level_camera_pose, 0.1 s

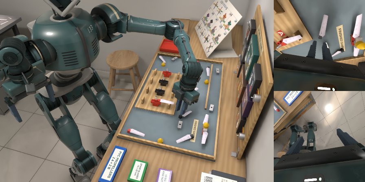R -342 530 554, 0 100 0, -66 0 -75, 110. L 171 755 752, -15 98 -9, 59 1 -81, 20. Base. Camera 1589, -2 65 76, 100 3 0
R414633388500600500434500425110 L543689438485598491559501419020 B500500500

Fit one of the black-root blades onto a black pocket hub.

R414632388 L543693438485598490559500419020
